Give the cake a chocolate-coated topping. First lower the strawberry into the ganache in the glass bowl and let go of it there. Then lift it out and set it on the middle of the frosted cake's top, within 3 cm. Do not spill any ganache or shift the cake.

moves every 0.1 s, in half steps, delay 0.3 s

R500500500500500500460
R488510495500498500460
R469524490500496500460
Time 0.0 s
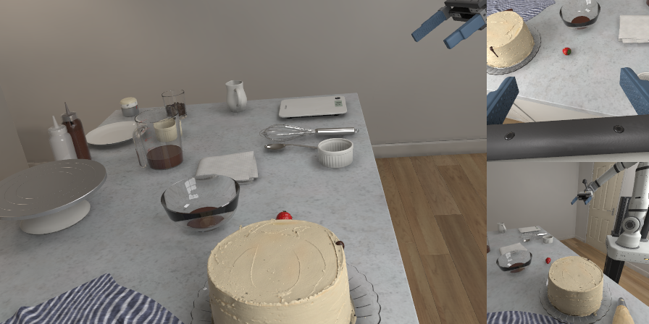C525 R583557490416551480481507598110e642485419

R445542484502494498460
R425558478502492498467
R416568474504490498500
R412570471502488498500
R412570473504486498500
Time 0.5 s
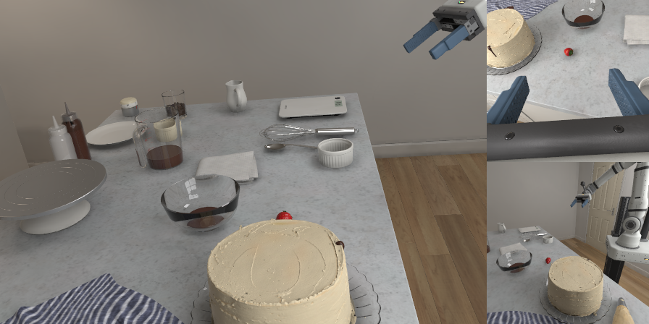C525 R571566487418552476476506597072e640485423

R412570473504486498500
R412570473504486498500
R412570471504486498500
R410570471504486498500
R410570473504486498500
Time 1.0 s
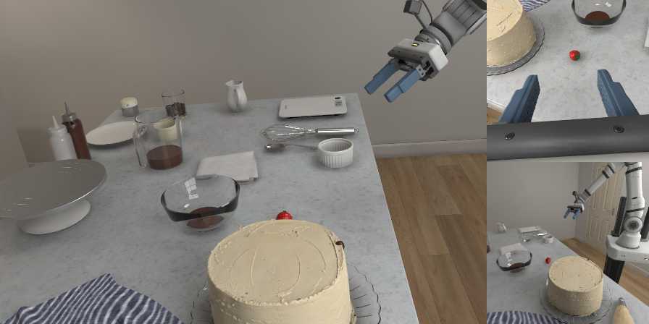C525 R552582481422554469466504594062e630488437

R412570473504486498500
R412570473504486498500
R412570473504486498500
R410570475504486498500
R416566476502488500500
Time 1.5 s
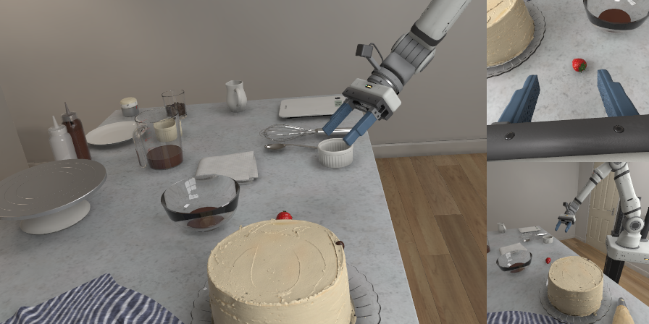C525 R527602473428557461453501588062e612497449

R423560478502490500500
R439548482502494500500
R457534487502496500500
R475518492
hold
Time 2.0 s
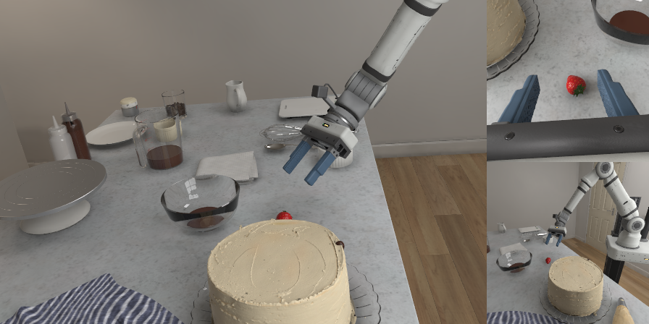C525 R510616468432558455445500584062e594509455

R498502500500500500500
hold
hold
R496522500500500500482
R492546497
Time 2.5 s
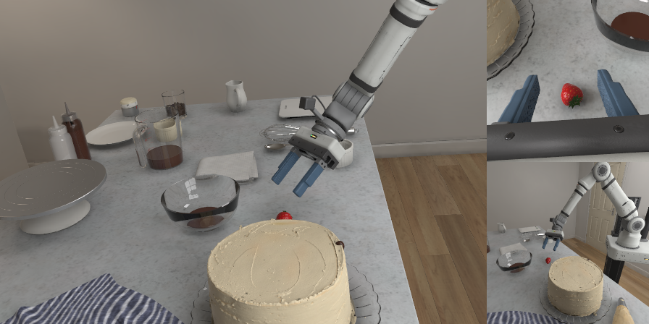C525 R506619467433559455444500583062e591511456

R486568493
R484572493
R488562493
R492544495
R496522498
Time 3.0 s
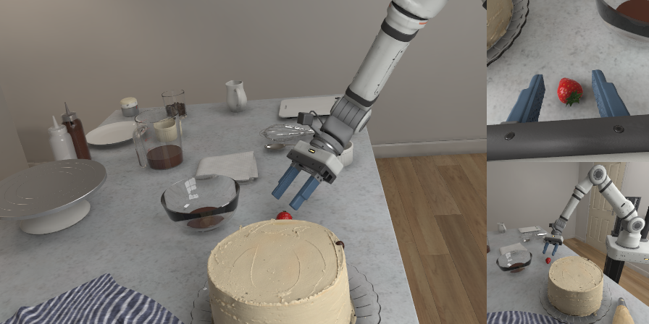C525 R504630466433559455444500583044e585518459

hold
R500500500
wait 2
R500500500500500500497
R500500500500500500496
hold
R500500500500500500497
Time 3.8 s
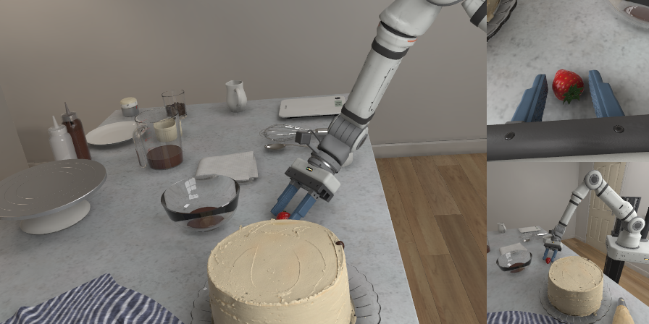C525 R503636465433559455444500583044e581522461

hold
R500500500500500500497
hold
R500498500500500500497
hold
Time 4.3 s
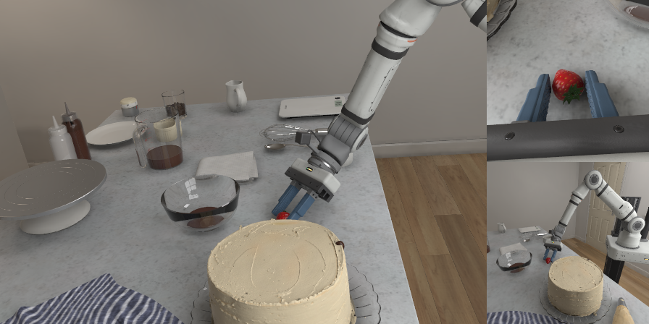C525 R503636465433559455444500583034e581522461

hold
R500486500
R500460500500502498497
R494430502505506492500
R485410507509512483500
R469412514512516473500
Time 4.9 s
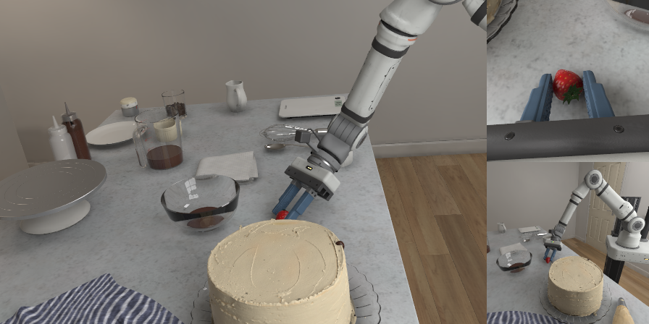C525 R503633465433559455445500583031e583520460

R452428521514520467500
R434450527516520467500
R417466534516522467500
R411480536514520471500
R409488535512518473500
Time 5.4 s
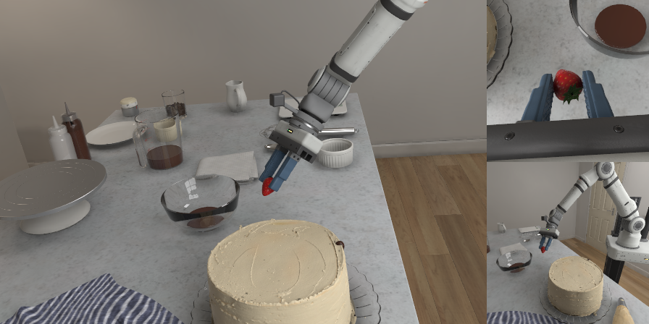C525 R494614469443577471457502590031e588509448

R424494530510516479500
R442496522507512486500
R465498513505506492500
hold
hold
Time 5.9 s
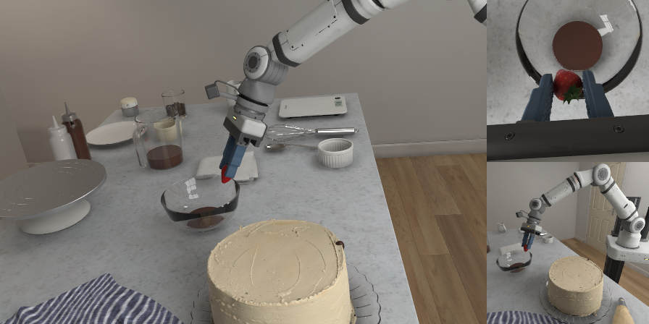C525 R474611477457589486470500595031e575519447

hold
hold
R486520499
R470544496
R458568493
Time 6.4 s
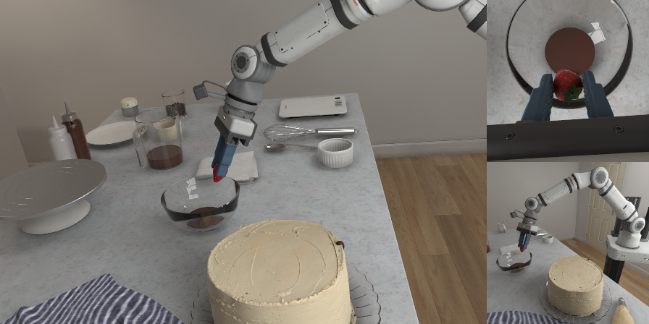C525 R472611478458590487471500596031e573521447

R454576493500500502500
R463572491
R471562492
R480544495
R488528497
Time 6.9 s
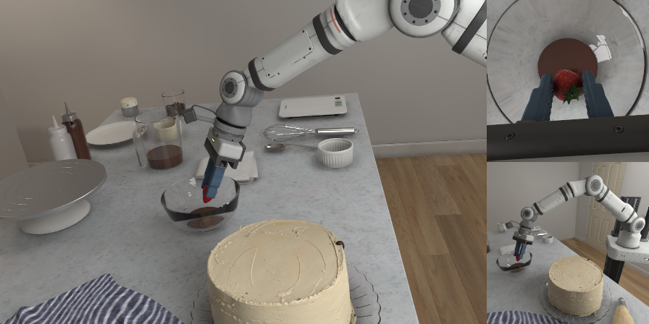C525 R462628476458590487470500596031e565534448

R496512498
hold
R500500500
hold
hold
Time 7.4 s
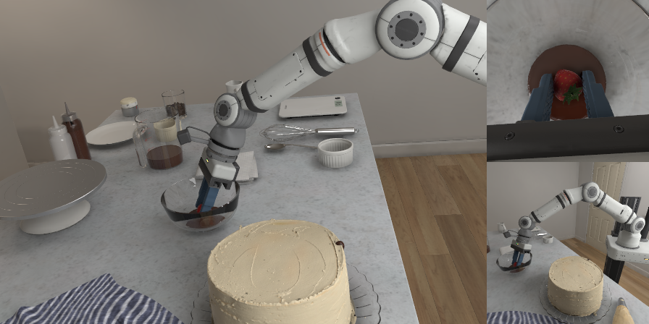C525 R460633475458590487470500596031e562539449

R500498500500500500521
hold
hold
hold
hold
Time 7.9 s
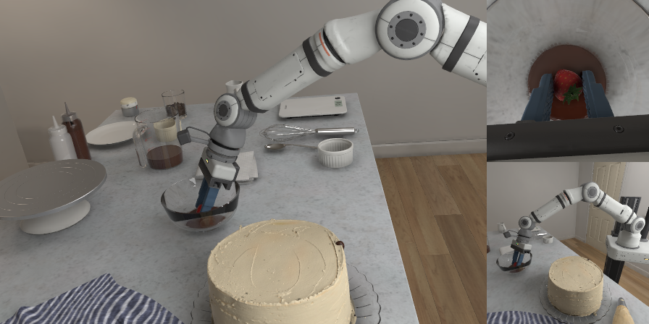C525 R460633475458590487470500596037e562539449

hold
hold
hold
hold
hold
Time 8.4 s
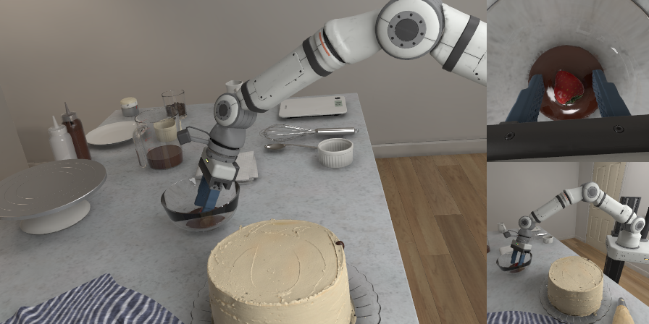C525 R460633475458590487470500596052e562539449

hold
hold
hold
hold
hold
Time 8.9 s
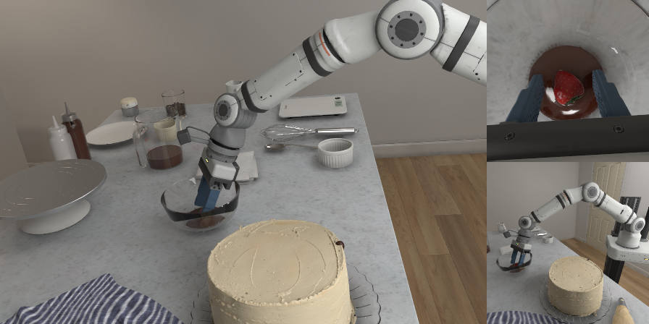C525 R460633475458590487470500596052e562539449

hold
R506506502500500500490
R512514505
R512512505
hold
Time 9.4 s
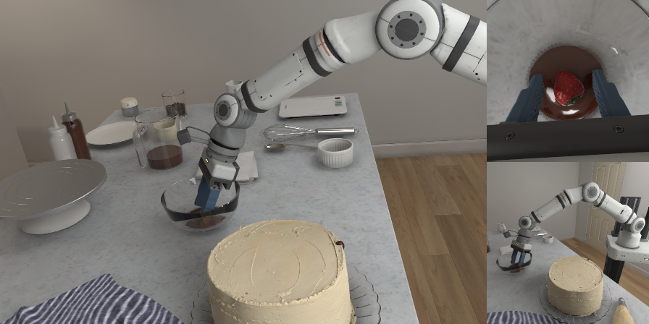C525 R460633475458590487470500596052e562539449

hold
R500500500500500498500
hold
hold
hold
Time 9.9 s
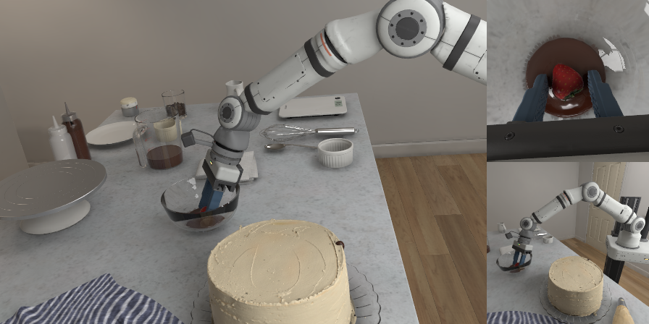C525 R462635476458590487470500596042e562539449

hold
R500500500500500500497
hold
hold
R500498500500500500497
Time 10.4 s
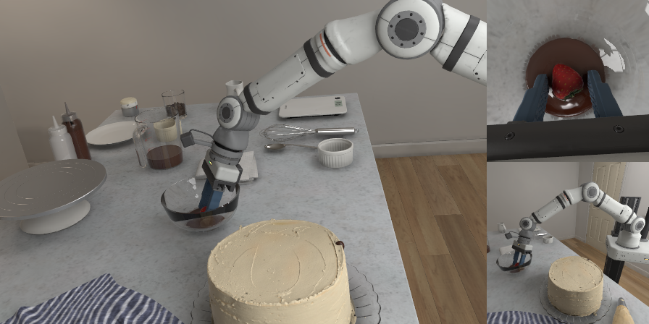C525 R462635476458590487471500596042e562539449

hold
R500498500500500500497
hold
R500500500500500500497
hold
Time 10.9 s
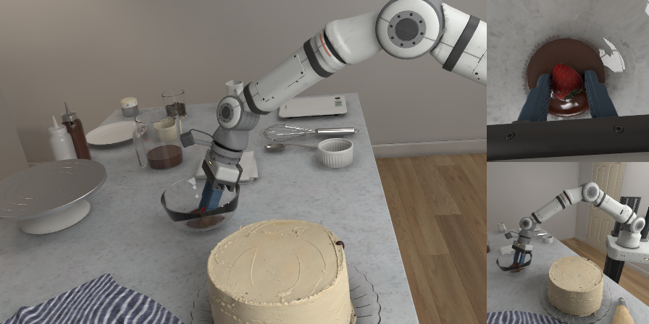C525 R462635476459590487471500596033e562539449

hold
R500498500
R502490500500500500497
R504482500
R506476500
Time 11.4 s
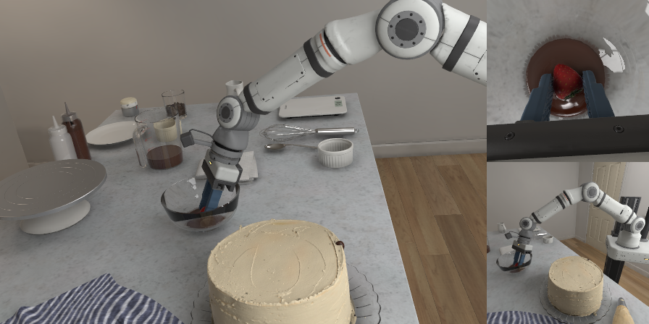C525 R462635476459590487471500596032e562539449

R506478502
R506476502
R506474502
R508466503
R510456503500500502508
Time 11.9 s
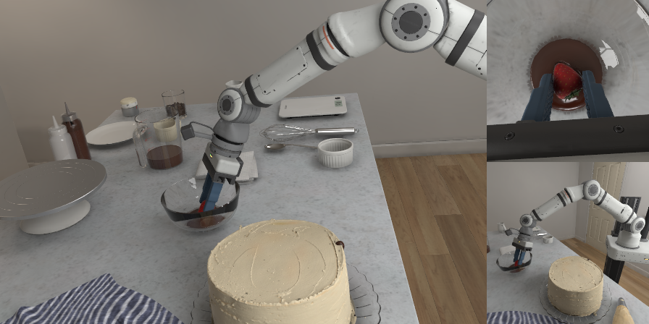C525 R463630476458590487471500596031e564535449

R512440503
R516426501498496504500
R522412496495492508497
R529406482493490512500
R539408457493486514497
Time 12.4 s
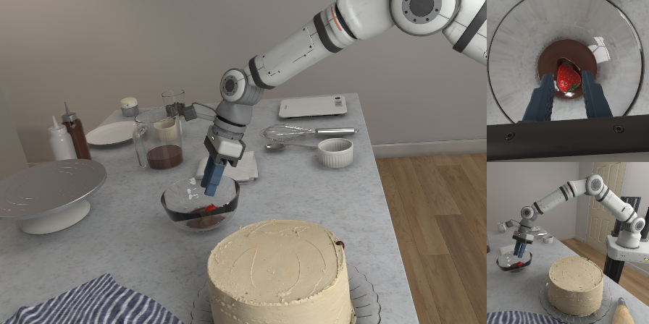C525 R465617477457589486470500595030e568528448

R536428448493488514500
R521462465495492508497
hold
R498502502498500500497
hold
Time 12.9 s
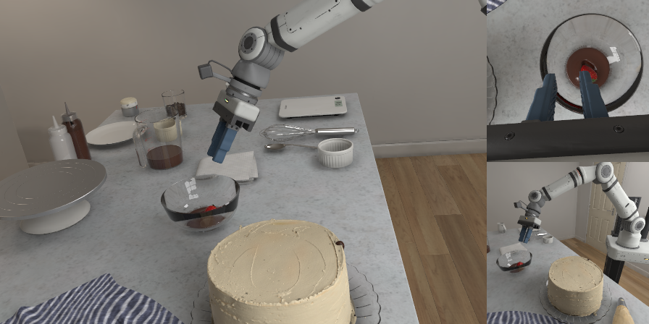C525 R473598469450584478461501592021e580513444

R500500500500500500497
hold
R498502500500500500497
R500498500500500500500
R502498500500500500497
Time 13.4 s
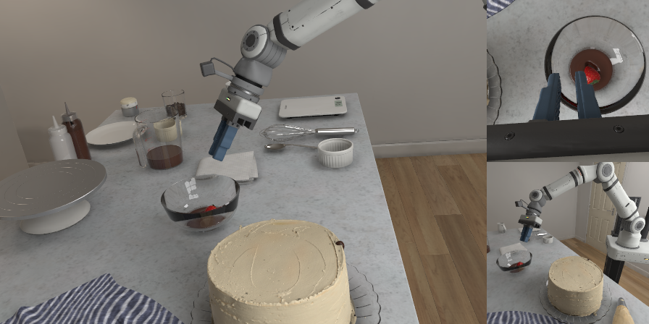C525 R473599469450584477461502592015e579514444

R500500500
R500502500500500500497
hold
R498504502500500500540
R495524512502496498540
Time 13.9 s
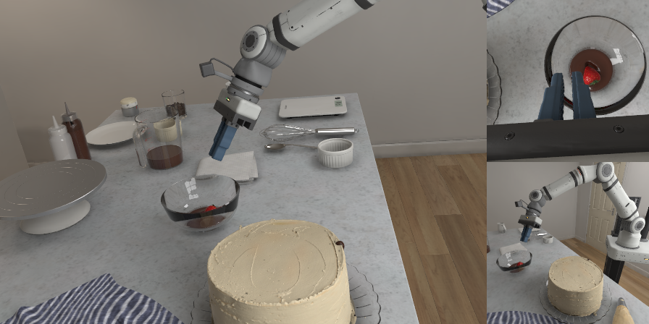C525 R473599469450584477461502592001e580514444

R492550522504490494540
R487580535507482488540
R483596539509476487534
R480606533511474485500
R477604518511478487500
